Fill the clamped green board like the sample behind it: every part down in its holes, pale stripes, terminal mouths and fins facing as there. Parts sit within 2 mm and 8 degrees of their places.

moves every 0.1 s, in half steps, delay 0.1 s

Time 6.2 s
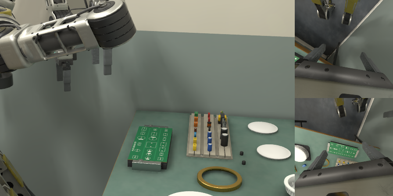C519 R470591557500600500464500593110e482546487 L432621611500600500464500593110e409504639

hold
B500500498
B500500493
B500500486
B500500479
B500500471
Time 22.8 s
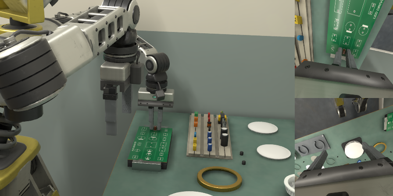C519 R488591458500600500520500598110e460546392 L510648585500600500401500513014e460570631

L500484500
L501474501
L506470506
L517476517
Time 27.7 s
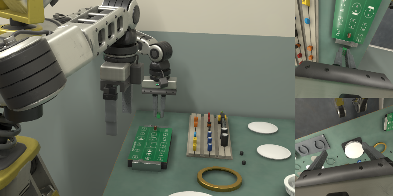C519 R488591458500600500520500598110e460546392 L509642592501600500401501512011e451572633

L447520457
L468524475
L487518490
L497510497
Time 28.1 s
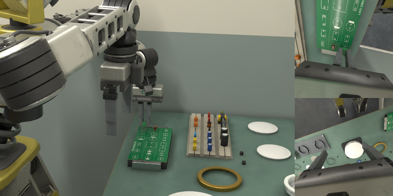C519 R488591458500600500520500598110e460546392 L501646586500600500401500512011e449572633

L500504500
hold
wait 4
L500502500
L501506499
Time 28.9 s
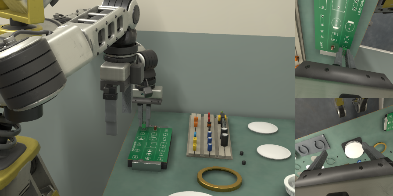C519 R488591458500600500520500598110e460546392 L501647586500600500401500512011e450572633

L500510500
L500510500
L500508500
hold
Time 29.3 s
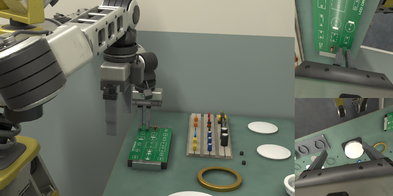C519 R488591458500600500520500598110e460546392 L501648586500600500401500512011e451572633

hold
L500502500500500500510
L500502500500500500507
hold
hold
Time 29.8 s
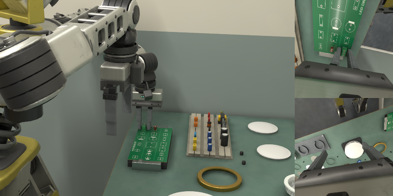C519 R488591458500600500520500598110e460546392 L501649586500600500401500512018e451572633

L500498500
L500488500
L500476500
L506470503
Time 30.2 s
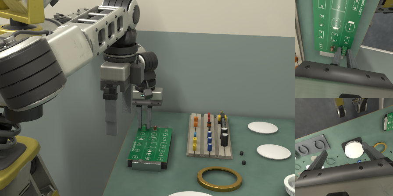C519 R488591458500600500520500598110e460546392 L501646586500600500401500513018e450572633

L513472507
L532484519
L553496532
L577500545
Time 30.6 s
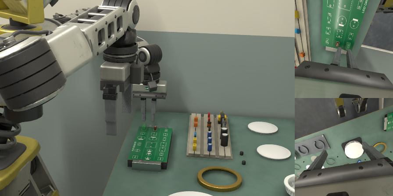C519 R488591458500600500520500598110e460546392 L508642590500600500401500512018e452571633

L591500554500500500506
L597500557
L598500555
L595500555
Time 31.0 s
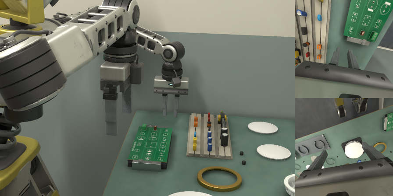C519 R488591458500600500520500598110e460546392 L528643602500600499401500512024e464568630

L591500554
L576508547
L557518534
L531522520e530498482
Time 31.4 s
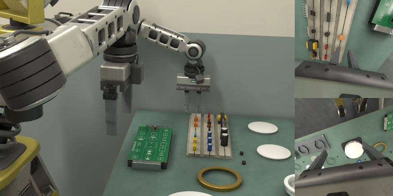C519 R488591458500600500520500598110e460546392 L544644611500600499401500512024e477567625

L511518509e514498489
L503510503e506498497
hold
hold
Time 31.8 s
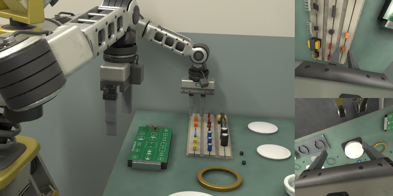C519 R488591458500600500520500598110e460546392 L546647613500600500401500512024e479567624

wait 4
L500504500
L500508500
L500514500
L500520500
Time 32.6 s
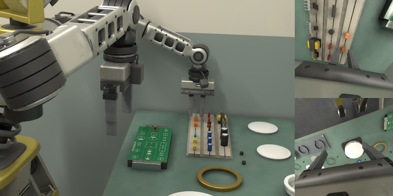C519 R488591458500600500520500598110e460546392 L546648613500600500401500512024e480567623

L500518500
L500512500
hold
hold
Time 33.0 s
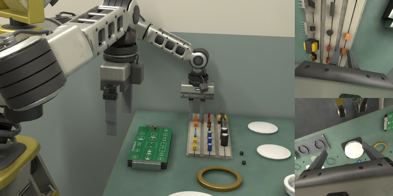C519 R488591458500600500520500598110e460546392 L546651613500600500401500512024e480568623

L501500499500500500476
hold
hold
hold
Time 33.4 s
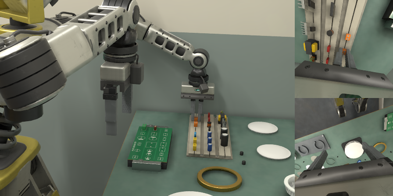C519 R488591458500600500520500598110e460546392 L546651613500600500401500512011e481568623

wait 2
L500488500
L499476499
L497466497
L493466490
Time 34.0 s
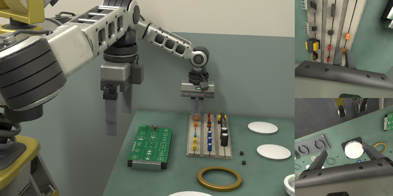C519 R488591458500600500520500598110e460546392 L546648612500600500401500512011e479567624

L488478470
L480492447
L470498429
L462500412
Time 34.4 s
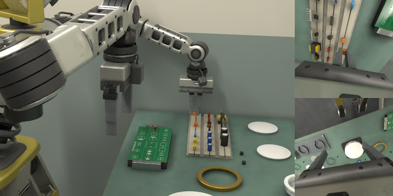C519 R488591458500600500520500598110e460546392 L543644604500600500401500512011e477566625

L459502403e506494494
L459502400e516492490
L459500400e521492488
L456500400e529496484
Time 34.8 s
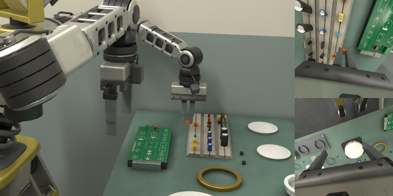C519 R488591458500600500520500598110e460546392 L534644584500600500401500512011e480565623

L458500402e534494478
L458500402e542490471
L459500400
L458500399
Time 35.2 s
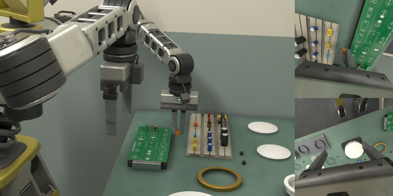C519 R488591458500600500520500598110e460546392 L525644562500600500401500513011e488564617

L458500402
L459500406
L466502419e549498441
L473504434e541496447
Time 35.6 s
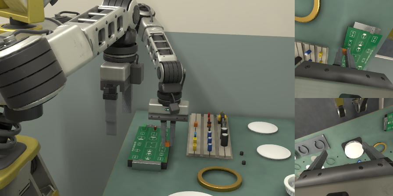C519 R488591458500600500520500598110e460546392 L516644541500600500401500513011e500563605

L482508459
L490512479
hold
hold
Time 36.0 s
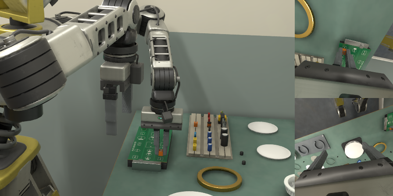C519 R488591458500600500520500598110e460546392 L512646534500600500401500512011e504564600

hold
hold
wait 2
L500504500
L500508500
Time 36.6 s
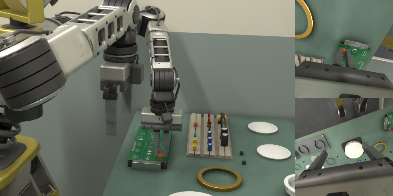C519 R488591458500600500520500598110e460546392 L513646534500600500401500512011e504564600

L500510500
L500510500
L500510500
hold
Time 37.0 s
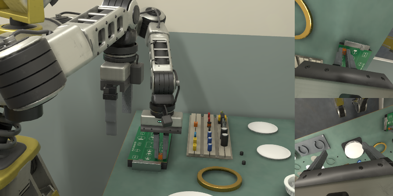C519 R488591458500600500520500598110e460546392 L512648534500600500401500512011e504565600

hold
L500500500
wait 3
L500500500500500500510
L500500500500500500507
hold
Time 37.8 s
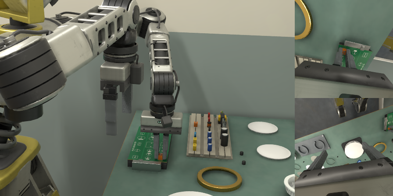C519 R488591458500600500520500598110e460546392 L512648534500600500401500512020e504565600

L500494500
L500484500
L503474503
L504472507
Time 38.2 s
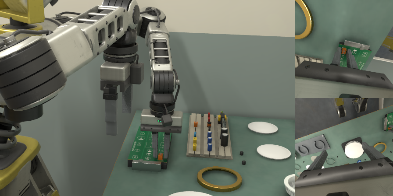C519 R488591458500600500520500598110e460546392 L512646534500600500401500512018e504564601

L510478521
L519490540
L530498563
L540500584500500500506
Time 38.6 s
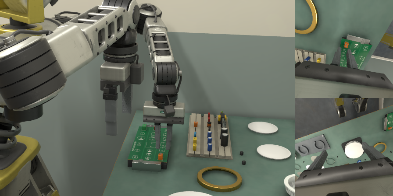C519 R488591458500600500520500598110e460546392 L516642540500600500401500513018e498563608

L545500596e445500556
L545502598e448498547
L546500597
L545500598
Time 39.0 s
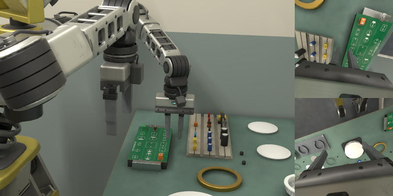C519 R488591458500600500520500598110e460546392 L525642560500600499401500512024e487564619

L546500600
L546500600
L546500597
L545500596
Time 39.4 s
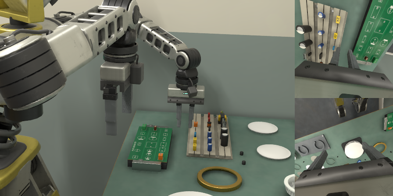C519 R488591458500600500520500598110e460546392 L535642582500600499401500512024e480565623

L541508586
L534516573
Re499500499 L526520550e510498493
L512518527
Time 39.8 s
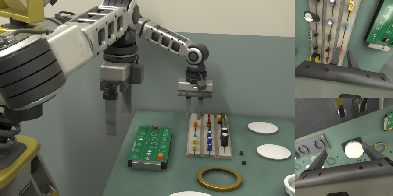C519 R488591458500600500520500598110e460546392 L543645599500600499401500512024e480566623

L507510510
hold
hold
L500500500
